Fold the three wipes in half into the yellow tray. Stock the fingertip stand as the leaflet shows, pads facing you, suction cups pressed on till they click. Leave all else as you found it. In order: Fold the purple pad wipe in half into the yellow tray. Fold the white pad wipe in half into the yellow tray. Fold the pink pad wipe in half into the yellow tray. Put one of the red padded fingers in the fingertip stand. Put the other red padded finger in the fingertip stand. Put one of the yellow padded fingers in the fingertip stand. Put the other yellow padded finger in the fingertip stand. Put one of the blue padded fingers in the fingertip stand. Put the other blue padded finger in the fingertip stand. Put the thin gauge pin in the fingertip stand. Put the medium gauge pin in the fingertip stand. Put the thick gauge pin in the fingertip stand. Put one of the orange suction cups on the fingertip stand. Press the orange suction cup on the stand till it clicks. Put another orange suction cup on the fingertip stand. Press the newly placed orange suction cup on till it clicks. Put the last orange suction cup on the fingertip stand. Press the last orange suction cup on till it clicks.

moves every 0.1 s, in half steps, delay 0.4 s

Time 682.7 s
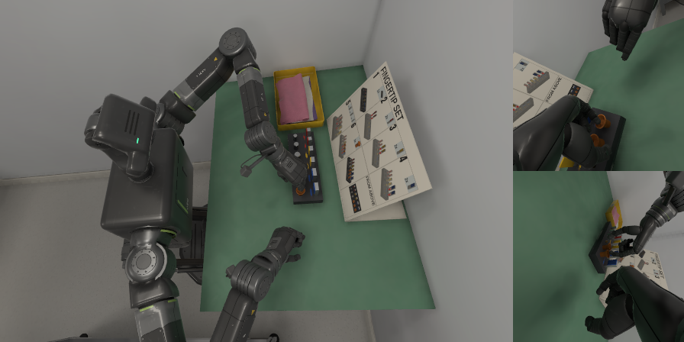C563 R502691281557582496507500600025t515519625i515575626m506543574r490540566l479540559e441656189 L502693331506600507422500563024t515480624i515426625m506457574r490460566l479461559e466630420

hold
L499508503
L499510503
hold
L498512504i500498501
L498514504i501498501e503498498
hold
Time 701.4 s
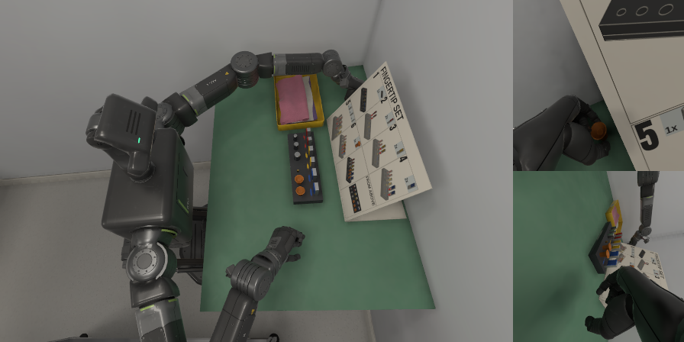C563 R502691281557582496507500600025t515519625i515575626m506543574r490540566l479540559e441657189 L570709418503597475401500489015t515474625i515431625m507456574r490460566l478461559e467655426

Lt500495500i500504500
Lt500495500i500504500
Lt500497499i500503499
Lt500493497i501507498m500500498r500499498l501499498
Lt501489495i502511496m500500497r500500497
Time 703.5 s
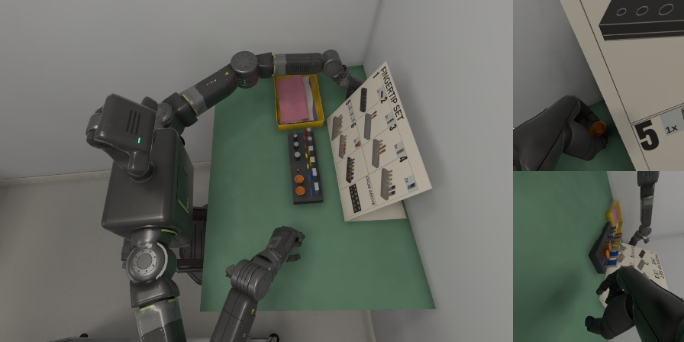C563 R502691281557582496507500600025t515519625i515575626m506543574r490540566l479540559e441657189 L570709418503597475401500489001t515464623i516440624m507456563r490458556l478458551e467655427

hold
L495480503
L492462507
L492444510
L486440508
L472438507
L453442512500498500500e459458545
L436454510500496500500
L425468507498494501500
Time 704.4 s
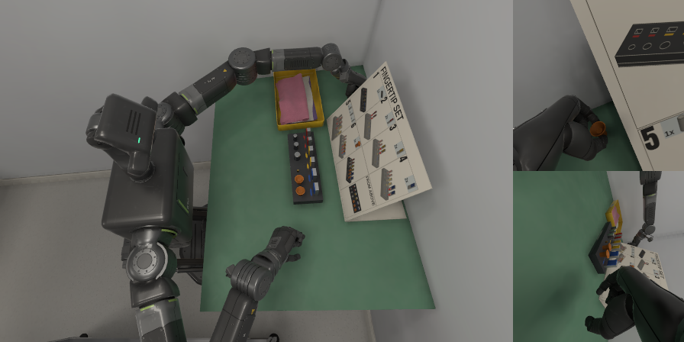C563 R502691281557582496507500600025t515519625i515575626m506543574r490540566l479540559e441657189 L569702420503597475401500489001t515464623i516440624m507456563r490458556l478458551e465652428

L419480504498494501500
L419482504498494501500
L419482504
L418480503501494502500e427486541
L418480495501492502500
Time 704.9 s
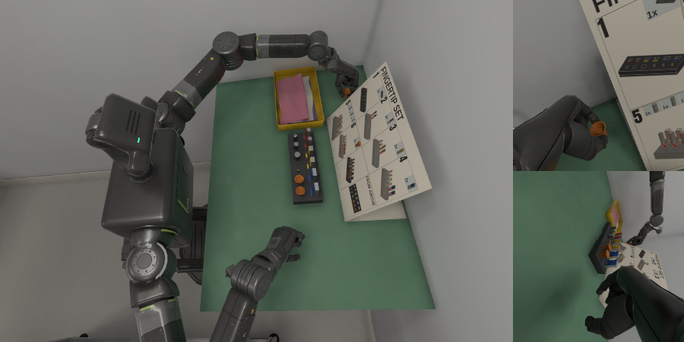C563 R502691281557582496507500600025t515519625i515575626m506543574r490540566l479540559e441656189 L556691422504597475401500486001t515464623i516440624m507456563r490458556l478458551e454644439

L419482485499492503500
L424486473498490501500
L427488464498488501500
L435490453498486501500
L439492445499486503500
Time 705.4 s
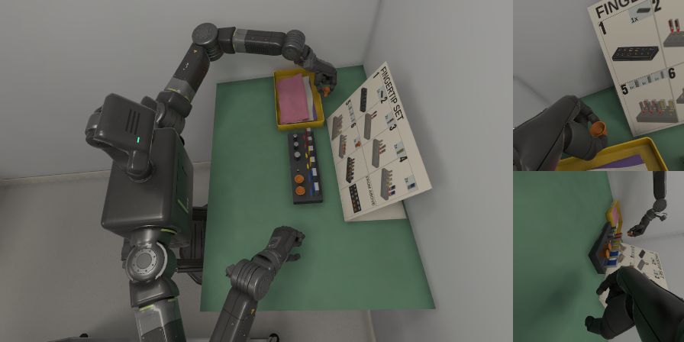C563 R502691281557582496507500600025t515519625i515575626m506543574r490540566l479540559e441656189 L537687422505597475402500480001t515464623i516440624m507456563r490458556l478458551e436641450

L444494438499486503500
L448494436499486503500e493486500
L449496435498484501500
L449496435500484500500
L448498433501484502500
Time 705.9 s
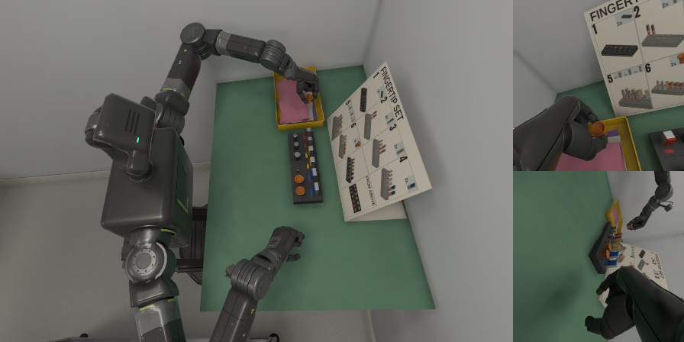C563 R502691281557582496507500600025t515519625i515575626m506543574r490540566l479540559e441656189 L521685412508596475405500470001t515464623i516440624m507456563r490458556l478458551e425642455

L453496433501486502500
L458496430499484503500
L463498427498484501500
L470500422500484500500
L479500422503484501500e574456451
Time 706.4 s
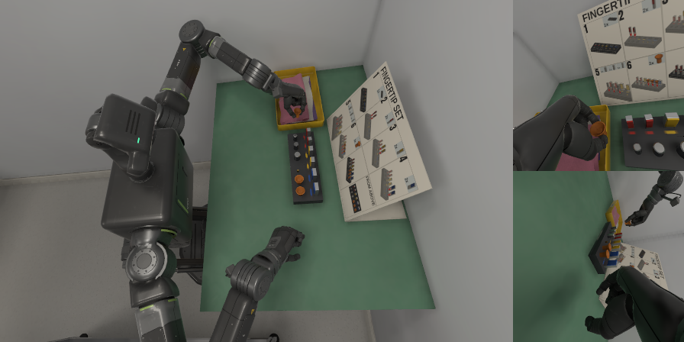C563 R502691281557582496507500600025t515519625i515575626m506543574r490540566l479540559e441657189 L509685396510596476410499457001t515464623i516440624m507456563r490458556l478458551e425639454

L489502418503484501500e585452435
L497502418504482500500e591454422
L503504419504484500500e587466420
L506504420503484501500e582470411
L505504427503486501500e570476414
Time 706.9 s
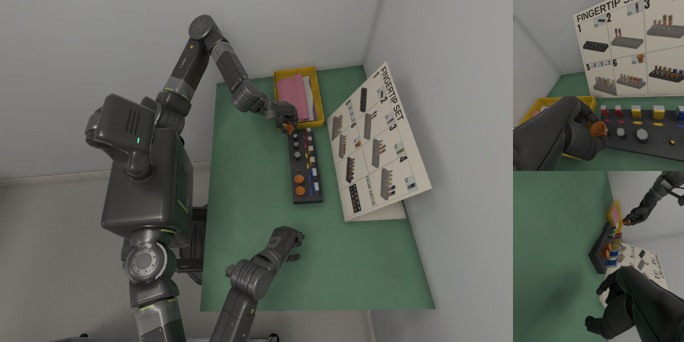C563 R502691281557582496507500600025t515519625i515575626m506543574r490540566l479540559e441657189 L502685378513597478416499445001t515464623i516440624m507456563r490458556l478458551e438632447

L506504431503488501500e560480417
L506508440503490498500
L506514452502490499500
L507524468
L507532480500496500500
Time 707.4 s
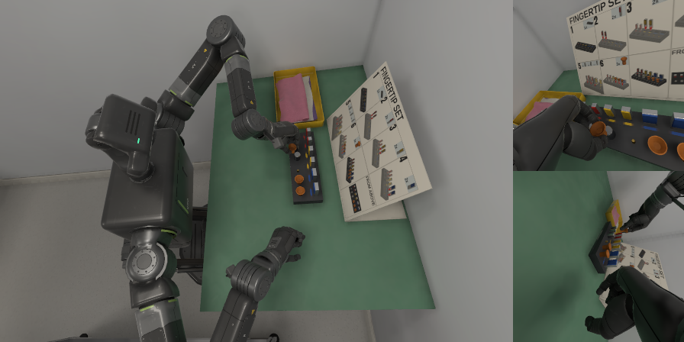C563 R502691281557582496507500600025t515519625i515575626m506543574r490540566l479540559e441657189 L503686359516597483424501435001t515464623i516440624m507456563r490458556l478458551e458623428

L507534491
L506530494
L503522498
L502518499
L500510500
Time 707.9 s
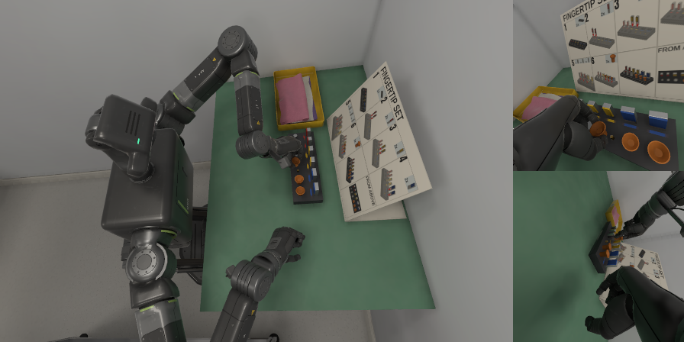C563 R502691281557582496507500600025t515519625i515575626m506543574r490540566l479540559e441657189 L506692349517597486428502430001t515464623i516440624m507456563r490458556l478458551e468624414

hold
hold
Lt502491498i501510497m500499500r499499500
hold
hold
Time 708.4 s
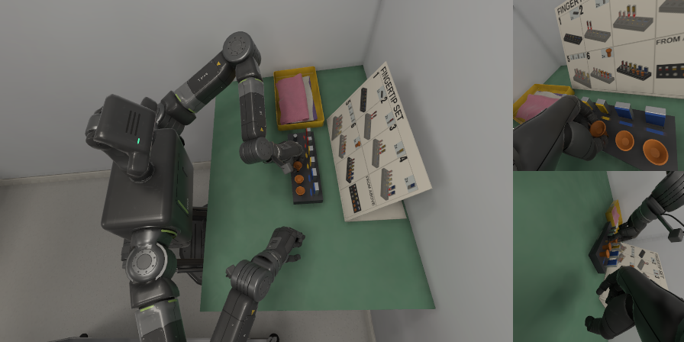C563 R502691281557582496507500600025t515519625i515575626m506543574r490540566l479540559e441657189 L507697348517597486428502430002t515465624i516439625m507456563r490458556l478458551e470627412

hold
hold
L498498504
hold
hold
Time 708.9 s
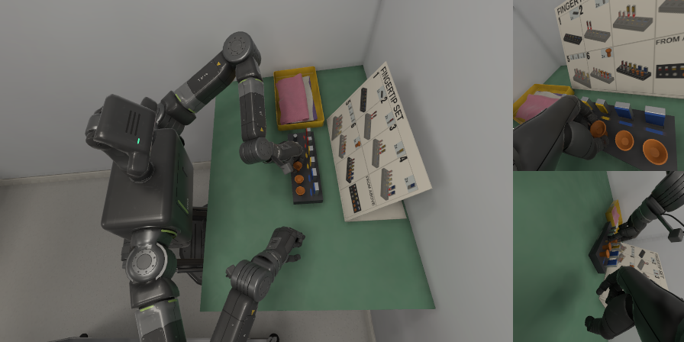C563 R502691281557582496507500600025t515519625i515575626m506543574r490540566l479540559e441657189 L507697348517597486428502430003t516465624i515439625m507455563r489457556l478458551e470627412

Lt500489497
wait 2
L499500503
L500504500
L500506500
L500506500
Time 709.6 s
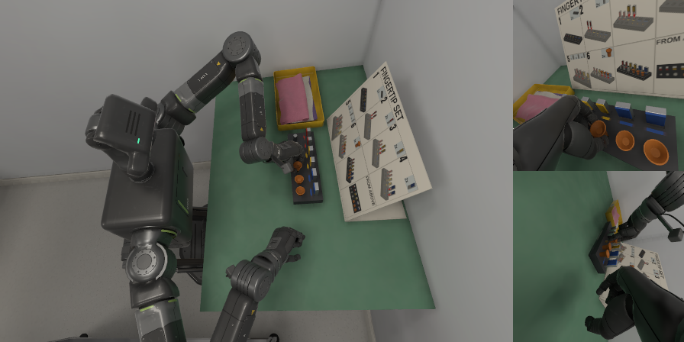C563 R502691281557582496507500600025t515519625i515575626m506543574r490540566l479540559e441657189 L507697349517597486428502430003t516465624i515438625m507455563r489457556l478458551e470627412

hold
hold
hold
hold
hold
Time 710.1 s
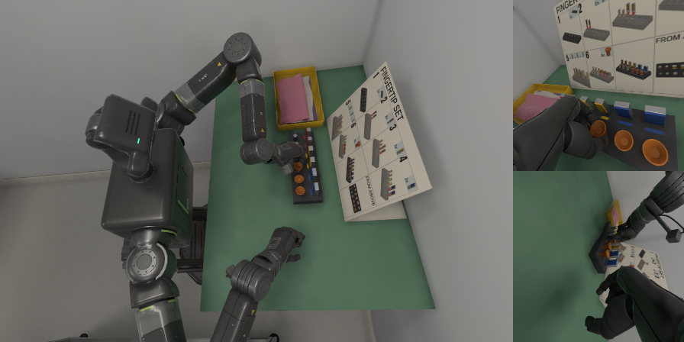C563 R502691281557582496507500600025t515519625i515575626m506543574r490540566l479540559e441657189 L507698348517597486428502430003t516465624i515438625m507455563r489457556l478458551e471628412

L496500500
hold
L498502501
L499502503
L499504503
L497502502t500490497i502511497
L497502502
L497502502
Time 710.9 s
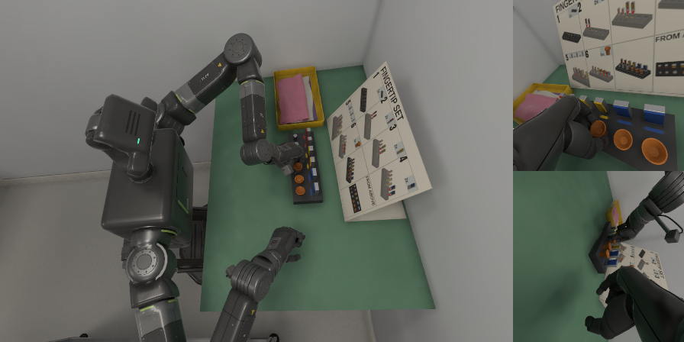C563 R502691281557582496507500600025t515519625i515575626m506543574r490540566l479540559e441657189 L507698348517597486428502430003t516465624i515438625m507455563r489457556l478458551e471628412

Le500496496
L498502501
L499502503
L499504503
L498502504
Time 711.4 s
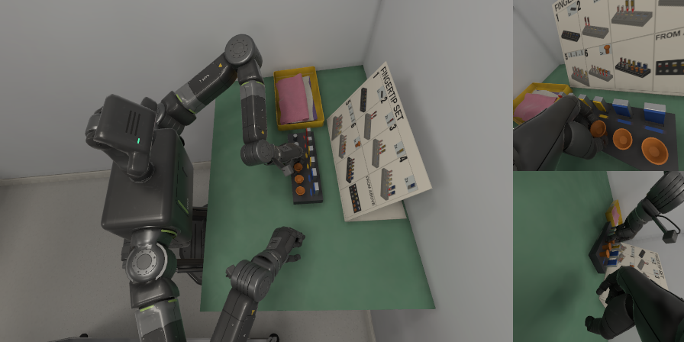C563 R502691281557582496507500600025t515519625i515575626m506543574r490540566l479540559e441657189 L507700348517597486428502430003t516465624i516438625m507455563r489457556l478458551e471629412

hold
hold
L498498501
hold
hold
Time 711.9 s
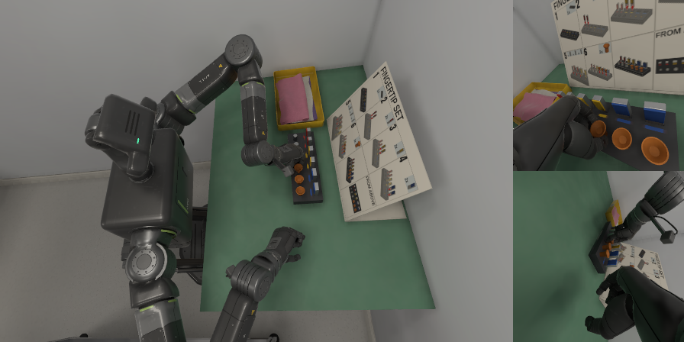C563 R502691281557582496507500600025t515519625i515575626m506543574r490540566l479540559e441656189 L507701348517597486428502430003t516465624i516438625m507455563r489457556l478458551e471629411

Lt500495498i501506498
Lt501500500i500501500
Lt500501500i500499500
Lt500501500i500498500
Lt500502500i500498500
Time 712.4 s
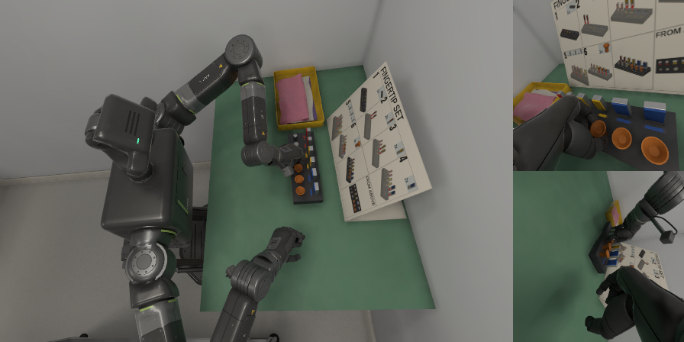C563 R502691281557582496507500600025t515519625i515575626m506543574r490540566l479540559e441656189 L507701348517597486428502430003t516465624i516438625m507455563r489457556l478458551e471629411

Lt500502500i500497500
Lt500510500i500492500m500501504r500500503l500501503
Lt500512500i500490500m499501506r500501504
Li499493500m499500506r500502507l501502505
Lt499505500m500500506l501501503
